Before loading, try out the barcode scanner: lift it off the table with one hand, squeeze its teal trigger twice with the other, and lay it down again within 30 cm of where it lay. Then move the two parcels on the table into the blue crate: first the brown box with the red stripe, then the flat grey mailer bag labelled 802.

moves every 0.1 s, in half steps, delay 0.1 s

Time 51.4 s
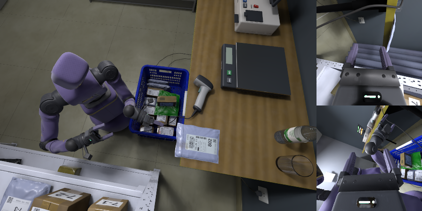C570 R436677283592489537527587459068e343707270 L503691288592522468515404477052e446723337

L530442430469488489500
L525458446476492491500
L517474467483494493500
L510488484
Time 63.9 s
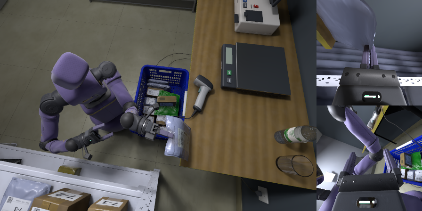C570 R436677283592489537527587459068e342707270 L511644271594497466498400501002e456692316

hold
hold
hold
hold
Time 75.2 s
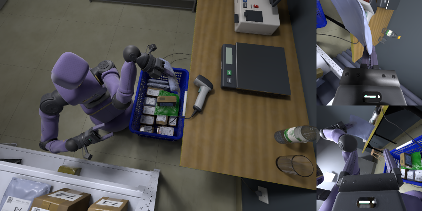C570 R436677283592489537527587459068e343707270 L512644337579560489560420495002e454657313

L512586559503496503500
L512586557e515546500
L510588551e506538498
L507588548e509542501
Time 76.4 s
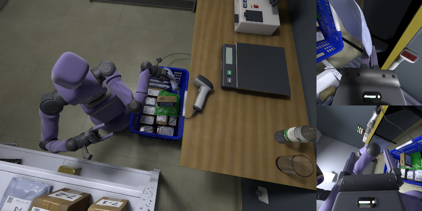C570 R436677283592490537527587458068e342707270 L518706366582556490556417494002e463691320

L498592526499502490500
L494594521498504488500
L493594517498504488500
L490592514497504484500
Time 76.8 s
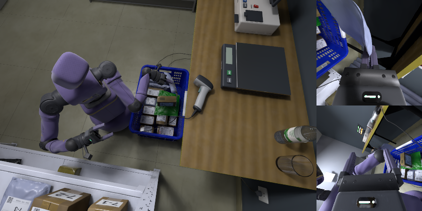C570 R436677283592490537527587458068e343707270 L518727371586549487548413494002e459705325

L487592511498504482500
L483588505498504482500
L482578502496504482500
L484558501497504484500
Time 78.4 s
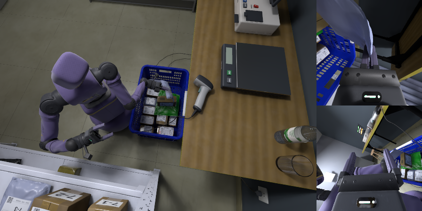C570 R436677283592489537527587458068e343707270 L513752372593531482531405495002e448719332

hold
hold
hold
hold
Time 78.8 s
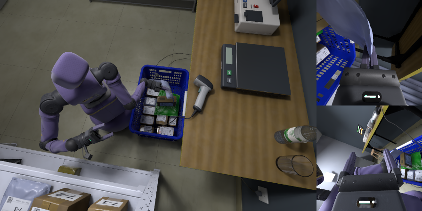C570 R436677283592489537527587458068e343707270 L513752372593531482531405495002e448719332

hold
hold
hold
hold
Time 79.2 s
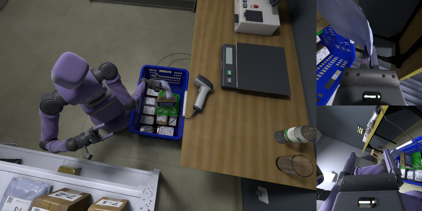C570 R436677283592489537527587458068e343707270 L513752372593531482531405495002e448719332

hold
hold
hold
hold
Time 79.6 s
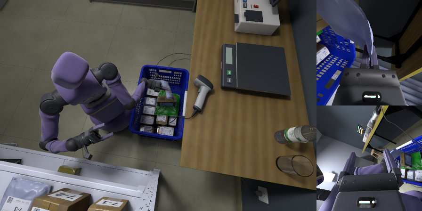C570 R436677283592489537527587458068e343707270 L513752372593531482531405495002e448719332

hold
hold
hold
hold
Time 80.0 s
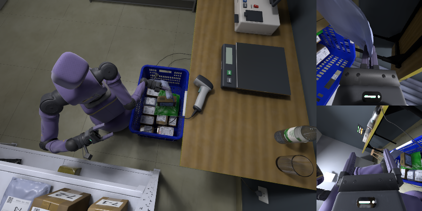C570 R436677283592489537527587458068e343707270 L513752372593531482531405495002e448719332

hold
hold
hold
hold
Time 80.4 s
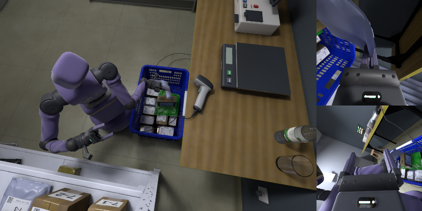C570 R436677283592489537527587458068e343707270 L513752372593531482531405495002e448719332

hold
hold
hold
hold
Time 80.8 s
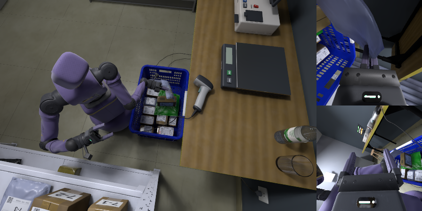C570 R436677283592489537527587458068e343707270 L513752372593531482531405495002e448719332

hold
hold
hold
hold
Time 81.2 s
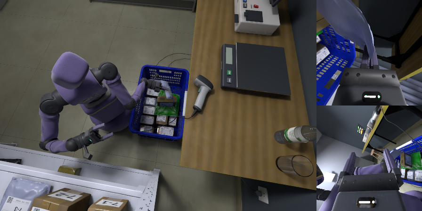C570 R436677283592489537527587458068e343707270 L513752372593531482531405495002e448719332

hold
hold
hold
hold
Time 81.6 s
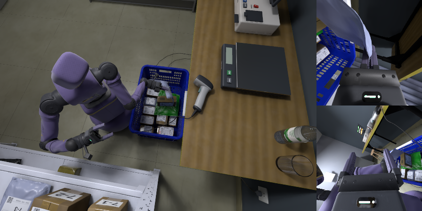C570 R436677283592489537527587458068e343707270 L513752372593531482531405495002e448719332

hold
hold
hold
hold
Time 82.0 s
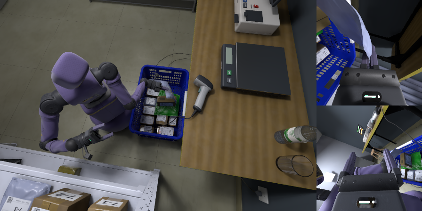C570 R436677283592489537527587458068e343707270 L513752372593531482531405495002e448719332

hold
hold
hold
hold
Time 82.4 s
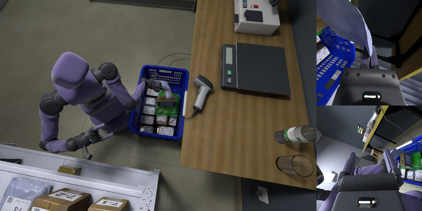C570 R436677283592489537527587458068e343707270 L513752372593531482531405495002e448719332

hold
hold
hold
hold
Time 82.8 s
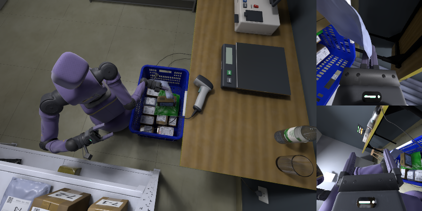C570 R436677283592489537527587458068e343707270 L513752372593531482531405495002e448719332

hold
hold
hold
hold
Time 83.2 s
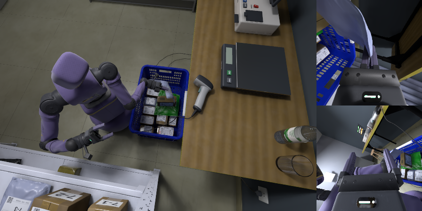C570 R436677283592489537527587458068e343707270 L513752372593531482531405495002e448719332

hold
hold
hold
hold
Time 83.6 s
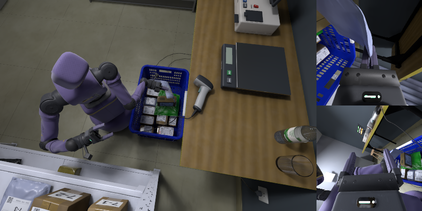C570 R436677283592489537527587458068e343707270 L513752372593531482531405495002e448719332

hold
hold
hold
hold
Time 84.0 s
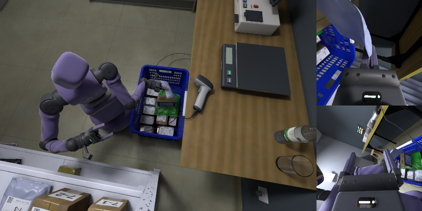C570 R436677283592489537527587458068e343707270 L513752372593531482531405495002e448719332

hold
hold
hold
hold
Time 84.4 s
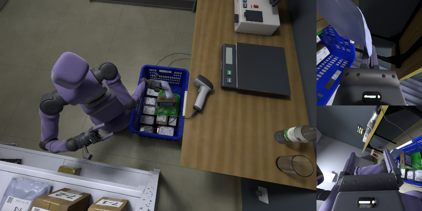C570 R436677283592489537527587458068e343707270 L513752372593531482531405495002e448719332

hold
hold
hold
hold
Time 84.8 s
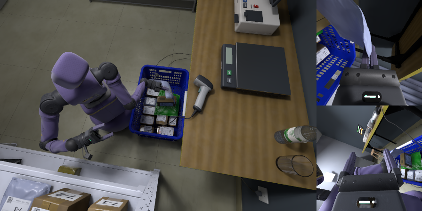C570 R436677283592489537527587458068e343707270 L513752372593531482531405495002e448719332

hold
hold
hold
hold
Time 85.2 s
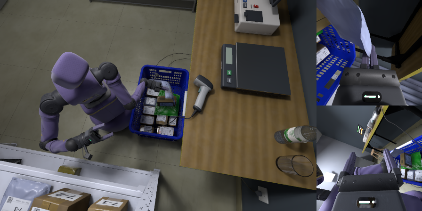C570 R436677283592489537527587458068e343707270 L513752372593531482531405495002e448719332

hold
hold
hold
hold
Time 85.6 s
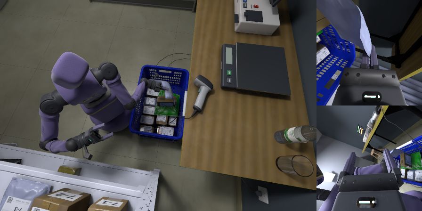C570 R436677283592489537527587458068e343707270 L513752372593531482531405495002e448719332

hold
hold
hold
hold
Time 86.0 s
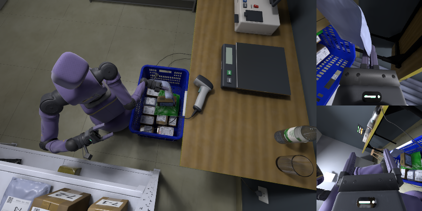C570 R436677283592489537527587458068e343707270 L513752372593531482531405495002e448719332

hold
hold
hold
hold
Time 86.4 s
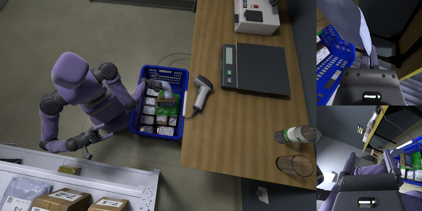C570 R436677283592489537527587458068e343707270 L513752372593531482531405495002e448719332

hold
hold
hold
hold
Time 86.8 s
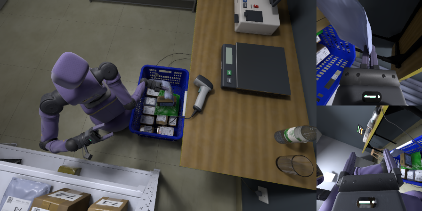C570 R436677283592489537527587458068e343707270 L513752372593531482531405495002e448719332

hold
hold
hold
hold
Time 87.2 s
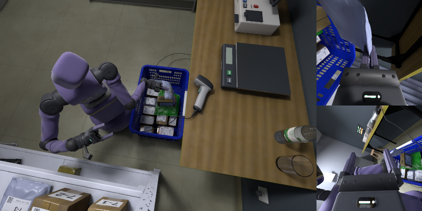C570 R436677283592489537527587458068e343707270 L513752372593531482531405495002e448719332

hold
hold
hold
hold
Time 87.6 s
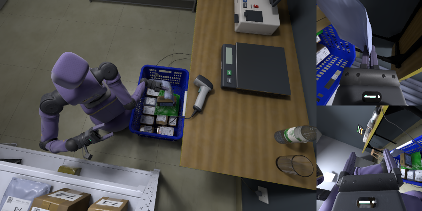C570 R436677283592489537527587458068e343707270 L513752372593531482531405495002e448719332

hold
hold
L502504499500506500500
L506510498500512500500
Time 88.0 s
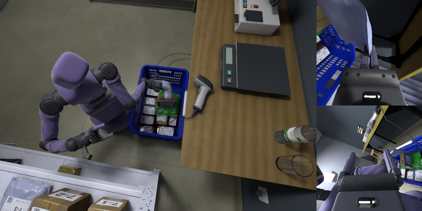C570 R436677283592489537527587458068e343707270 L513753372593531481530405494002e448719333

L511518496499520498500e512514530
L515524495499528498500
L511530494501530502500
L503532495503526503500
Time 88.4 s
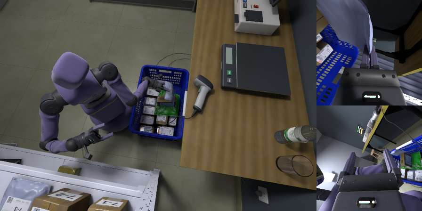C570 R436677283592489537527587458068e343707270 L516758370588531463529405488002e450723342

L487532498504518505500
L469532501504512507500
L459534503505506509500
L453536502506500511500
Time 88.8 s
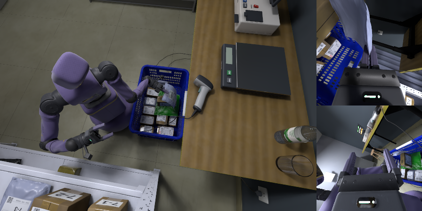C570 R436677284592489537527587458068e343707270 L510766370582537456532407482002e447726347

L453538502506500513500
L454542502506500513500
L456544501506500511500
L459546503506500511500
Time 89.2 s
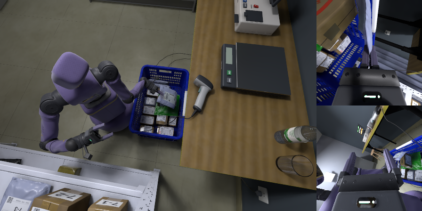C570 R436677283592489537527587458068e343707270 L500776371578546458540411478002e441728347

L465548503505500509500
L467550502505500509500
L473548502503500510500
L477546501502500508500
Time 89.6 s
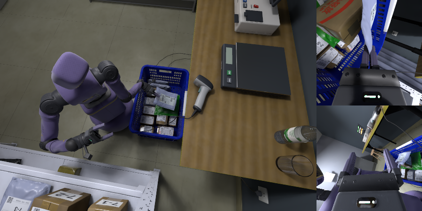C570 R436677283592489537527587458068e343707270 L493787371575552459546415475002e437730350

L482544502504500505500e484506524
L485540500e483506526
L490530501501500504500e492504519
L494518502
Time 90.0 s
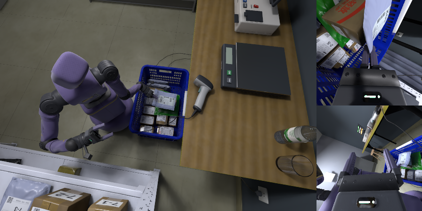C570 R436677283592489537527587459068e343707270 L490796371573555460549417474002e435731355

hold
L498500501
hold
hold
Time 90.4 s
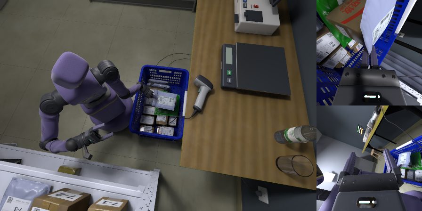C570 R436677283592489537527587459068e343707270 L490797371573556460549417474002e435731356

hold
hold
hold
hold
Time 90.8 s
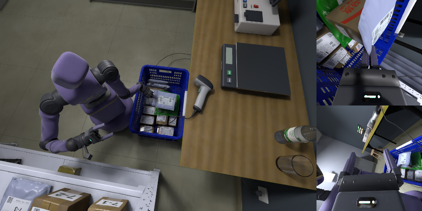C570 R436677283592489537527587459068e343707270 L490797371573556460549417474002e435731356

hold
hold
hold
hold
hold
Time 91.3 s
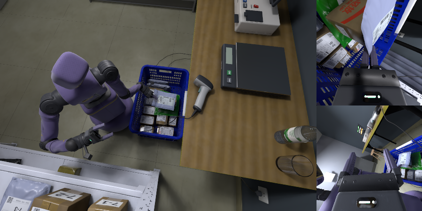C570 R436677283592489537527587459068e343707270 L490797371573556460549417474002e435731356

hold
hold
hold
hold
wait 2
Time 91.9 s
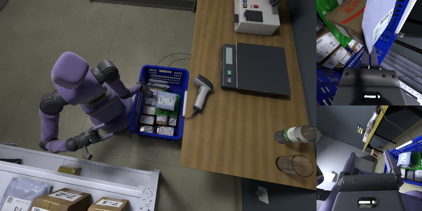C570 R436677283592489537527587458068e343707270 L490797371573556460549417474002e435731356

hold
hold
hold
hold
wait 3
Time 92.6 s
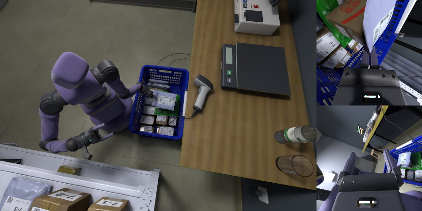C570 R436677283592489537527587458068e343707270 L490797371573556460549417474002e435731356

hold
hold
hold
hold
